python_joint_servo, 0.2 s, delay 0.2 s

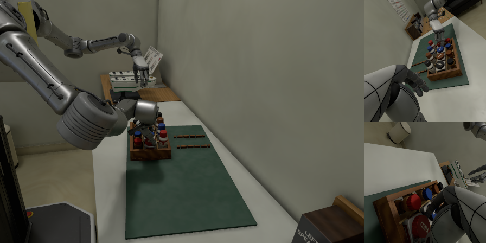R joints 39 55 -71 116 61 -33 -46, 534 -125 86, 40 9 -91, -23 97 0, 25, tips 14 22 134, 17 79 135, 7 47 73, -11 44 65. L joints 24 56 -19 110 84 -75 -34, 573 310 211, 0 0 -100, -34 94 0, 60, tips 12 -13 134, 26 -89 136, 7 -89 135, -11 -44 71. Torso joints 819. Base. Camera 310 -1050 636, 33 84 -43, 94 -34 7
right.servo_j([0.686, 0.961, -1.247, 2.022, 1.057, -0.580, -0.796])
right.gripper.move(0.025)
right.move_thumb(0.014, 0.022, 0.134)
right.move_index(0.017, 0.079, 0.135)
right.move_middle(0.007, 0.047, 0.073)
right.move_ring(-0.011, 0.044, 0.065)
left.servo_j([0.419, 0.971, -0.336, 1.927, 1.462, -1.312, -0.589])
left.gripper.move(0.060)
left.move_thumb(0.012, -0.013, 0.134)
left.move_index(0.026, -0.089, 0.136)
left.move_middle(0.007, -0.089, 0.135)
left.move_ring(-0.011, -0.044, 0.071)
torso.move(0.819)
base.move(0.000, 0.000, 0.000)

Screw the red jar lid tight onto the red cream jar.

right.servo_j([0.305, 0.679, -0.936, 2.073, 0.237, -0.975, -0.068])
right.gripper.move(0.010)
right.move_thumb(0.016, 0.045, 0.128)
right.move_index(0.019, 0.057, 0.130)
right.move_middle(0.007, 0.048, 0.068)
right.move_ring(-0.011, 0.045, 0.061)
left.servo_j([0.422, 0.972, -0.336, 1.927, 1.463, -1.314, -0.587])
left.move_thumb(0.013, -0.013, 0.134)
left.move_index(0.026, -0.089, 0.135)
left.move_ring(-0.011, -0.044, 0.072)
torso.move(0.817)
